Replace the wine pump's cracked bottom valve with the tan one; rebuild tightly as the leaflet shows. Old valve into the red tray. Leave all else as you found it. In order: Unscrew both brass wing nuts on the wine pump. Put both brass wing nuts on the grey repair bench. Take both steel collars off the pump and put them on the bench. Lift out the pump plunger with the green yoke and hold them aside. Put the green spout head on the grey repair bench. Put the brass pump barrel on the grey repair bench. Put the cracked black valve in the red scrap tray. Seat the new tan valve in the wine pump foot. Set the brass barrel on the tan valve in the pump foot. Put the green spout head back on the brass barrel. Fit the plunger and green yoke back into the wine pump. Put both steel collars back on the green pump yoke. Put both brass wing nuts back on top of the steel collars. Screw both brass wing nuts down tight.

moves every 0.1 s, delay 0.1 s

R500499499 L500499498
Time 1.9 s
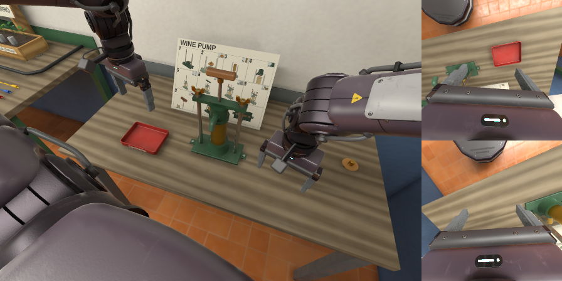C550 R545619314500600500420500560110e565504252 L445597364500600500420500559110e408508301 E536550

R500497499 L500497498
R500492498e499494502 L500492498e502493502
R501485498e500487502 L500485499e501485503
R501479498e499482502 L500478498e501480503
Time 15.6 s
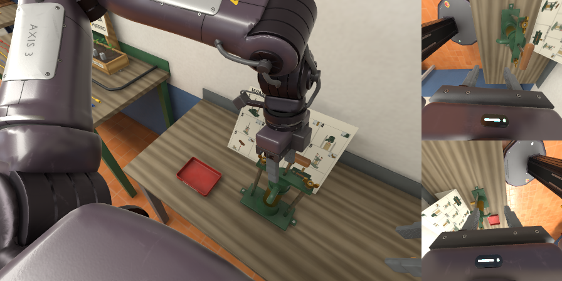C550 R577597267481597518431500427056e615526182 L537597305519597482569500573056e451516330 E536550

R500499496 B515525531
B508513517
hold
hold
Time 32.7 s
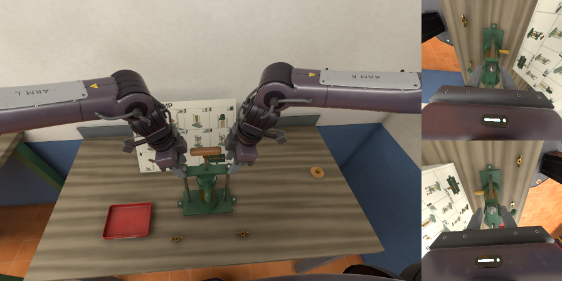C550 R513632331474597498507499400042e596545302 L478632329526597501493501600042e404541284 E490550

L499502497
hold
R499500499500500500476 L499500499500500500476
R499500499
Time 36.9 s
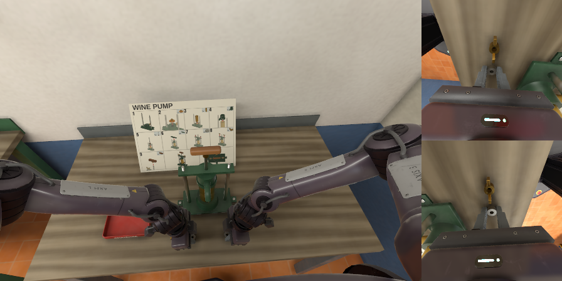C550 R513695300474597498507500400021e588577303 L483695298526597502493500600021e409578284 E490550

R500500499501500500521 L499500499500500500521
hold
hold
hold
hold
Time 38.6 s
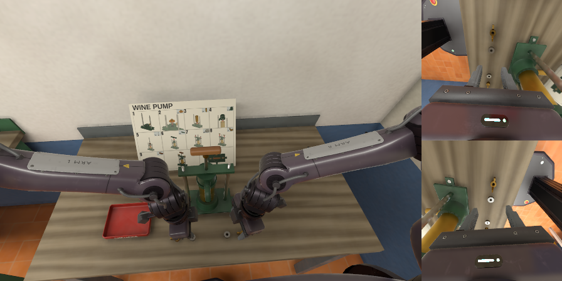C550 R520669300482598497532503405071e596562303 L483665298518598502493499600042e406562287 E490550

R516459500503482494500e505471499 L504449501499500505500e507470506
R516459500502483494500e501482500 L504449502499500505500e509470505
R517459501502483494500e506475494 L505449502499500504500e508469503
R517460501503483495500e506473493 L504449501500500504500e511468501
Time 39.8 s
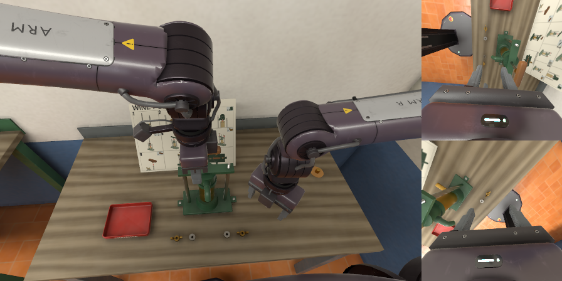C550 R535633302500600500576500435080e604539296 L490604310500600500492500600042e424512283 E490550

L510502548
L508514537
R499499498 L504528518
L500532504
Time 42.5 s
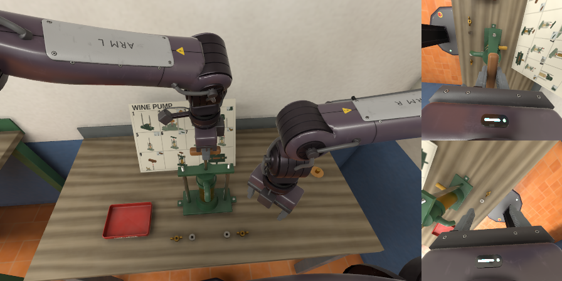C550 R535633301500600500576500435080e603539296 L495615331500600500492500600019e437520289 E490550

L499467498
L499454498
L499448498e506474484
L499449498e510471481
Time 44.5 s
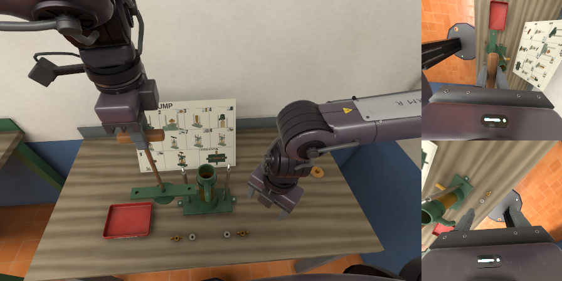C550 R535633301500600500576500435080e604539296 L465576309500600500492500600019e411494257 E490550

L459526495e473515493
L461524494e474517495
L471516496e481513496
L483509497e490508498
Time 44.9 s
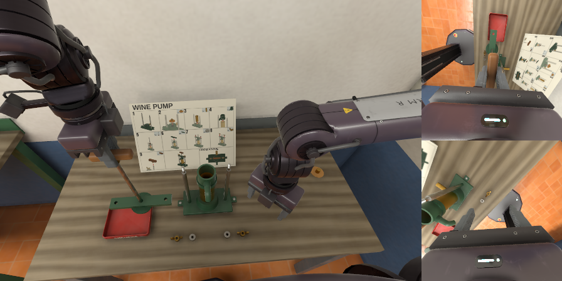C550 R535633301500600500576500435080e604539296 L448589307500600500492500600019e398501254 E490550

L493502498e496503499
hold
L501497499
hold
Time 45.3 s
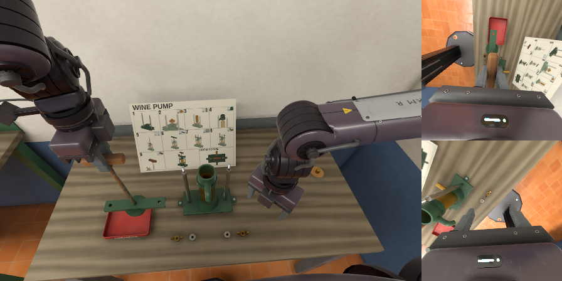C550 R535633301500600500576500435080e604539296 L444591307500600500492500600019e394503253 E490550

hold
hold
L501497498
hold
hold
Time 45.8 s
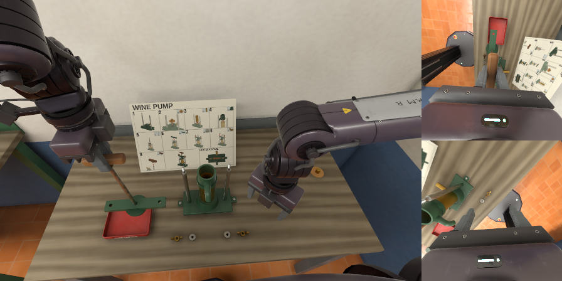C550 R535633301500600500576500435080e604539296 L445591307500600500492500600019e395503253 E490550

hold
R496494502
R490490507
R477491516 L500497499
R466493523e462485524
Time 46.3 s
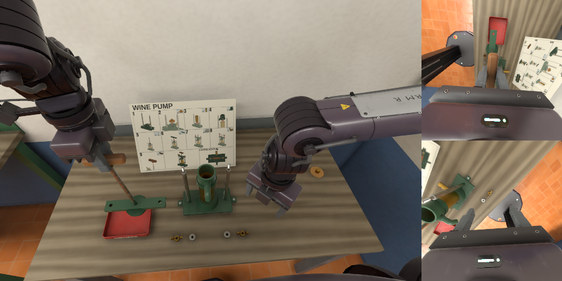C550 R534632302500600500576500435080e602538297 L445591307500600500492500600019e394503253 E490550

R460496528e455482524
R458498529e455490522
R458499529e456497519
R459500529e456500516
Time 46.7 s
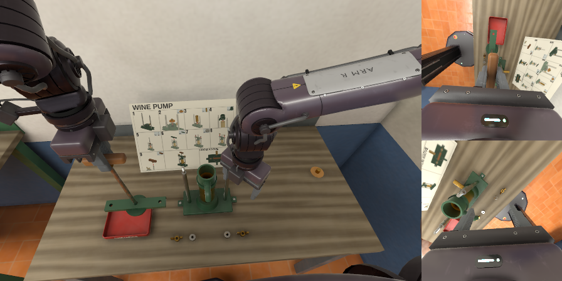C550 R519630313500600500576500435080e584532307 L445591307500600500492500600019e395503253 E490550

R460504529
R463510527
R475522518
R489531508
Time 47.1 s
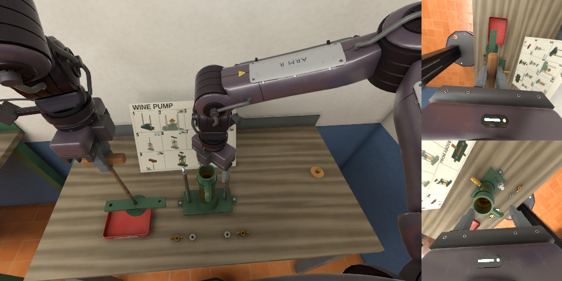C550 R499632328500600499576499435080e565533314 L445591307500600500492500600019e395503253 E490550

R498527502
R502518499
R503508498
R502502499
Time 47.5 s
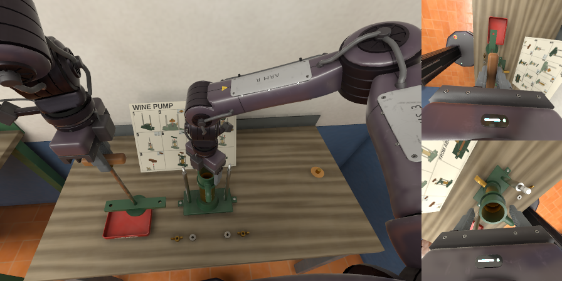C550 R495643331500600499576500435080e560540315 L445591307500600500492500600019e395503253 E490550

hold
R501499499500500500460
R501499499500500500460
R501499499500500500460
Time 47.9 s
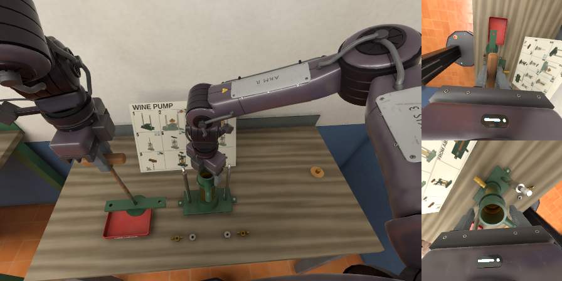C550 R495644331500600500576500435080e560541316 L445591307500600500492500600019e395503253 E490550

hold
R501499498501500500460
R501499498501500500460
R501499499500500500490
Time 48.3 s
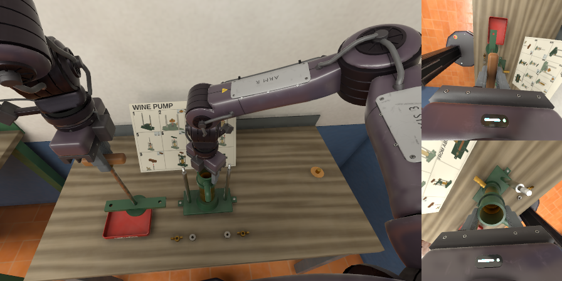C550 R495644331500600500576500435058e560541316 L445591307500600500492500600019e395503253 E490550

R501499499500500500490
R501499499500500500490
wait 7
R502499499
hold
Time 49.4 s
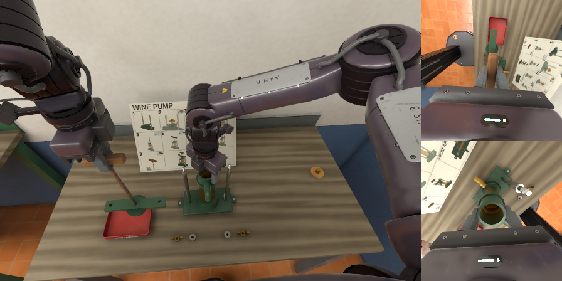C550 R495644331500600500576500435058e560541316 L445591307500600500492500600019e395503253 E490550

R502499499
hold
hold
R502491497
R502482493
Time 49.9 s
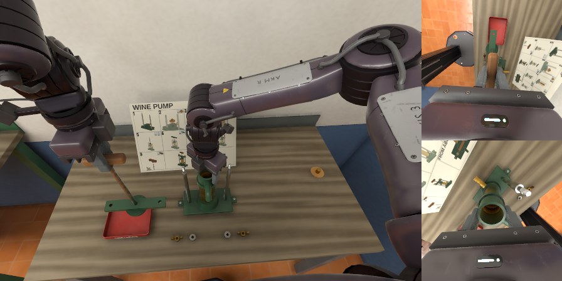C550 R496644331500600500576500435058e561541316 L445591307500600500492500600019e395503253 E490550

R502476477
R503475460
R505484450
R505496446
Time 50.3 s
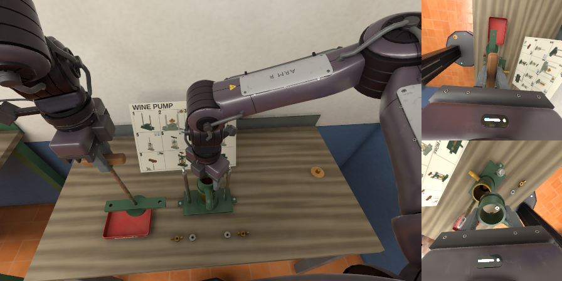C550 R497634319500600501576501435058e564536314 L445591307500600500492500600019e395503252 E490550

R504512449
R503525457
R502539472e487524505
R502549486e486529504
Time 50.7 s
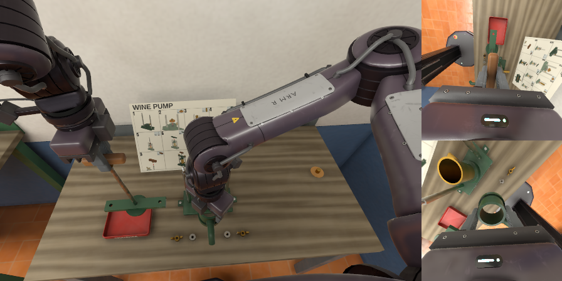C550 R498643299500600500576500435058e563541316 L445591307500600500492500600019e395503253 E490550

R501552495e489532503
R501552498e491533501
R502552499e492533499
R502551499e490532497
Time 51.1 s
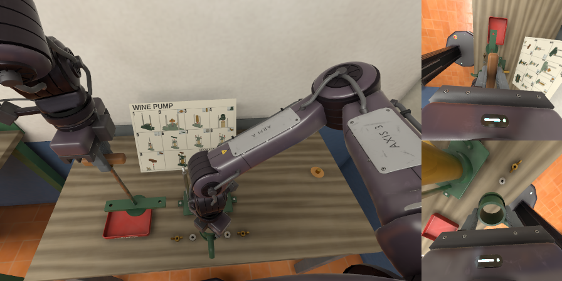C550 R498667297500600500576500435058e557555316 L445591307500600500492500600019e395503253 E490550

R501544499e491528496
R501534499e493522496
R501521499e496514497
R501510500e497508498
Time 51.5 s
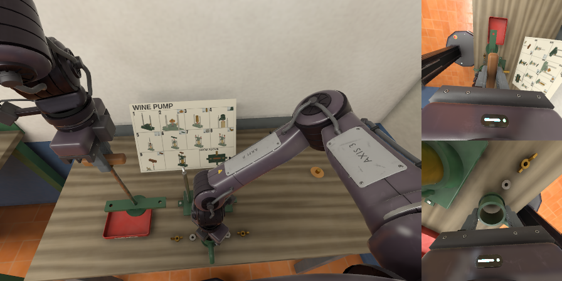C550 R498684297500600500576500435058e553568315 L445591307500600500492500600019e395503253 E490550

R501503500e499501500
hold
hold
R501500499500500500521
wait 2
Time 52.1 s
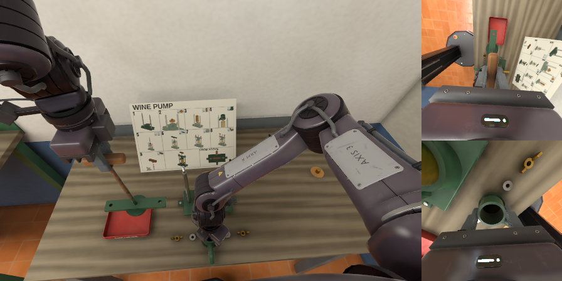C550 R498687297500600500576500435058e553570315 L445591307500600500492500600019e395503253 E490550

hold
hold
hold
R501498499
R501492499
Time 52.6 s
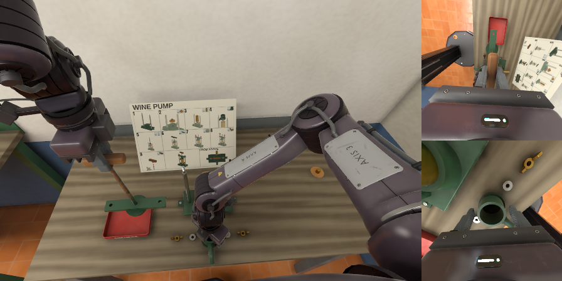C550 R498687297500600500576500435079e553570315 L445591307500600500492500600019e395503253 E490550

R501483499
R501470499
R500458499
R501452499e509469504
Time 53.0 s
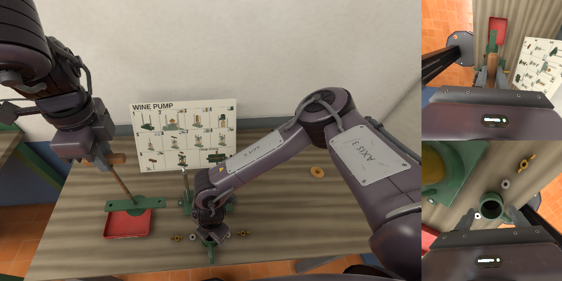C550 R498680297500600500576500435079e555565316 L445591307500600500492500600019e395503253 E490550

R501451499
R500450501
R500451506
R500457518
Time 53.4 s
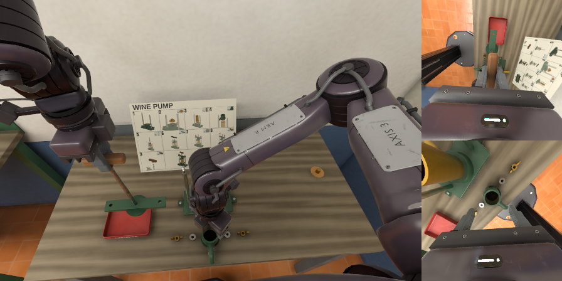C550 R498658297500600500576501435079e559552317 L445591307500600500492500600019e395503253 E490550

R499467530
R498480541e505485498
R497492547e499491499
R497501549e493497500
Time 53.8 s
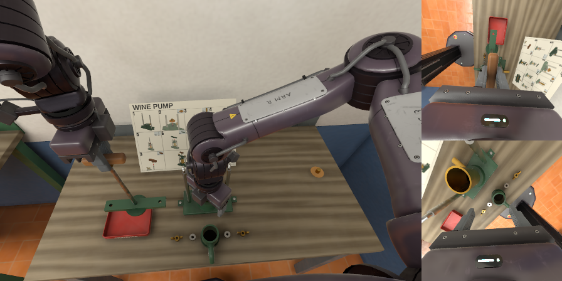C550 R497644310500600500576500435079e563543316 L445591307500600500492500600019e395503253 E490550

R497507546
R499517531
R500527515
R501525505
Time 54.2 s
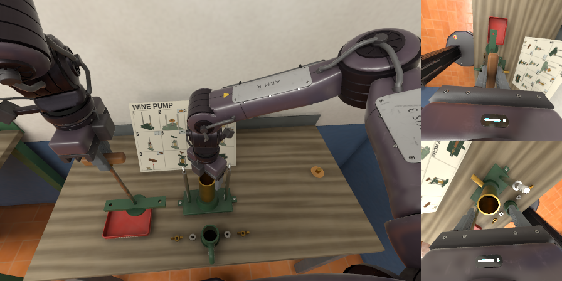C550 R496647329500600499576500435079e560543316 L445590307500600500492500600019e395503252 E490550

R501516500
R501507499
hold
hold
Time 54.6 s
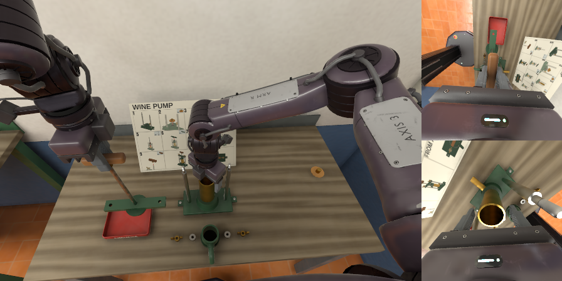C550 R496655331500600500576500435079e558548316 L445590307500600500492500600019e395503252 E490550

R501499498500500500460
R501499499500500500460
R501499499500500500460
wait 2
R501499498500500500460
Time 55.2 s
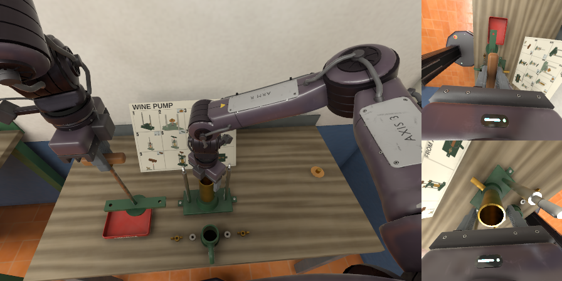C550 R496655331500600500576500435064e558548316 L445590307500600500492500600019e395503253 E490550

R501500498500500500490
R501500498500500500490
R501499499500500500490
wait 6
R501492498
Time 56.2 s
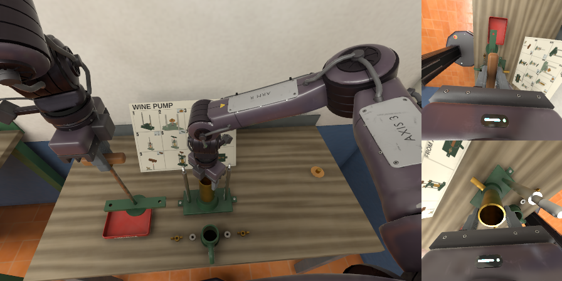C550 R496655331500600500576500435056e558548316 L445590307500600500492500600019e395503253 E490550

R502483496
R504471488
R508466476
R514473465e519484496
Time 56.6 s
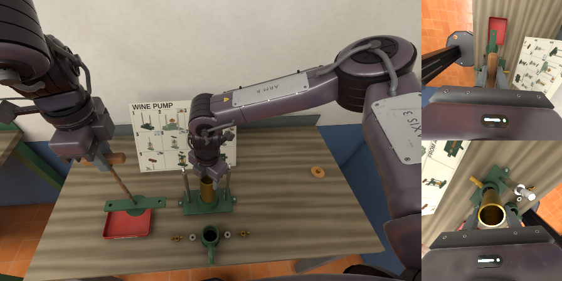C550 R497647327500600500576500435056e561544315 L445590307500600500492500600019e395503252 E490550

R522486460e522490495
R534495469e532498493
R545498484e543499488
R550499498e545497484
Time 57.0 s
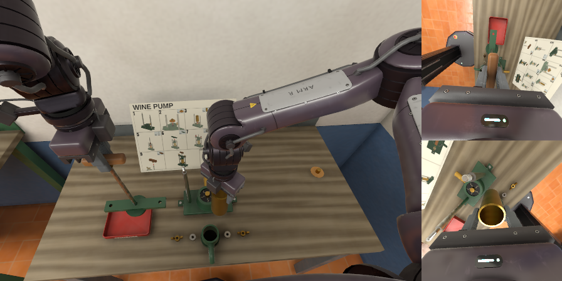C550 R509643314500600500576500435056e573541314 L445591307500600500492500600019e395503253 E490550

R551499506e546498480
R550498509e543499477
R549501508e540501475
R544511508e533512478
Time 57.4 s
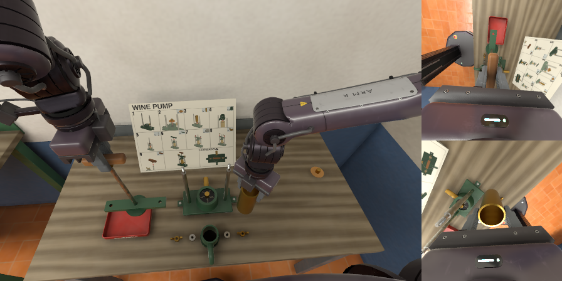C550 R528643316500600500576500435056e593540304 L445591307500600500492500600019e394503253 E490550

R537524507e527522482
R524536504e513530492
R510542501e500527503
R501537500e492518508
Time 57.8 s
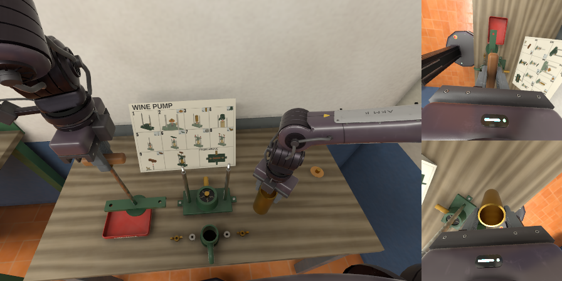C550 R544657319500600500576500435056e604549296 L445590307500600500492500600019e394503253 E490550

R498527499e491512508
R498515498e494508505
R499507498e495504504
R499502499e497501503
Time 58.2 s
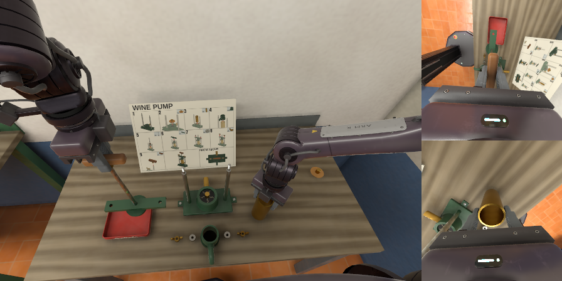C550 R545669319500600500576500435056e602556298 L445591307500600500492500600019e395503253 E490550

Re499499501
hold
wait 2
R500500498500500500524
hold
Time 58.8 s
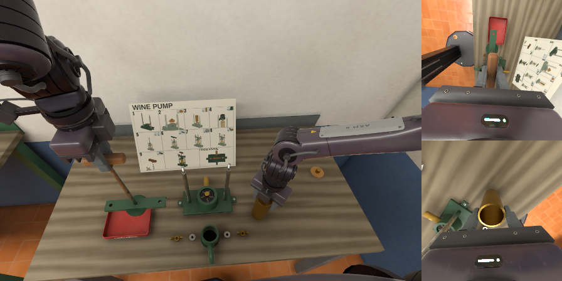C550 R544669319500600500576500435056e601556299 L445591307500600500492500600019e394503253 E490550

hold
hold
hold
R500499499
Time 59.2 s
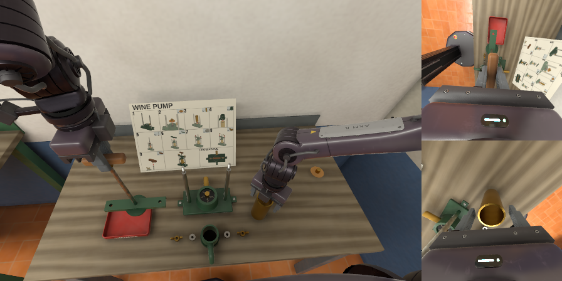C550 R544669319500600500576500435080e601556299 L445591307500600500492500600019e395503253 E490550

R500498499
R500492499
R499484498
R493473497
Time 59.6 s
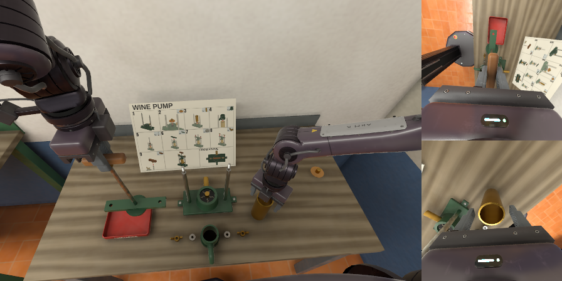C550 R544667319500600500576500435080e602555299 L445591307500600500492500600019e395503253 E490550

R484467496501500500462
R469477493
R456490489e466498526
R451497488e458501528
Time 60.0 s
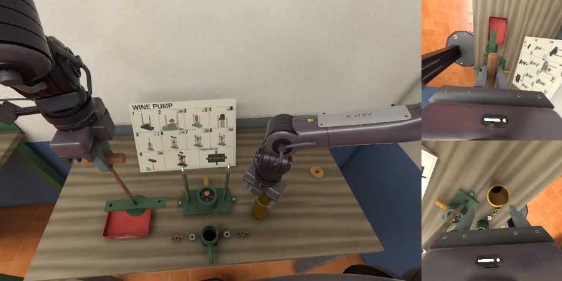C550 R534657317500600501576500435079e599552301 L445591307500600500492500600019e394503253 E490550

R451499489e457505524
R452500490e456505521
R453499494
R456498508
